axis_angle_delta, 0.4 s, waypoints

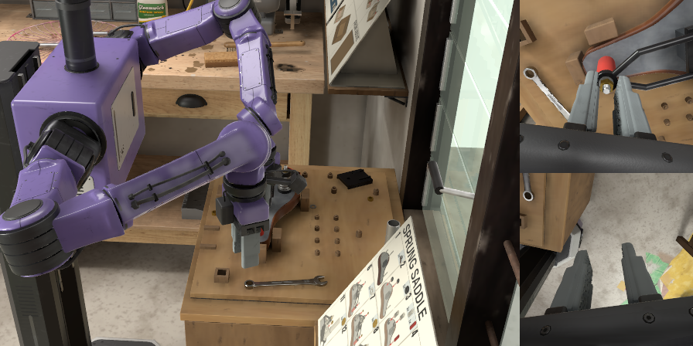R 409 -351 1038, 0 0 -100, 42 -91 0, 34. L 412 -52 924, 0 0 -100, 47 88 0, 20. Base. Camera 490 -1301 1793, -5 85 -53, 100 6 1

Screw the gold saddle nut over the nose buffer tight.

left position: 0.0 0.0 0.0; rotation: 0.00 0.00 1.00 13.2
base: 0.0 0.0 0.0
